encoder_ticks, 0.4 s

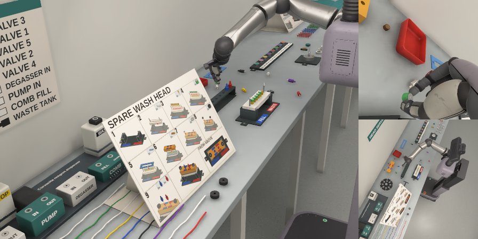R joints 111 0 55 81 85 82 -70, 537 22 77, -10 -15 -98, 81 -59 1, 3, tips 13 27 104, 13 49 105, 5 37 57, -8 35 51. Torso joints 770. Base. Camera -190 1431 711, 49 -75 -45, -85 -53 -5
3314,2050,2669,2967,3020,2981,1253,3,13,27,104,13,49,105,5,37,57,-8,35,51,770,0,0,2048

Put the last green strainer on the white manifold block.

3476,2150,2735,3335,2996,2974,1299,0,13,33,102,14,43,103,5,37,56,-8,35,50,770,0,0,2048
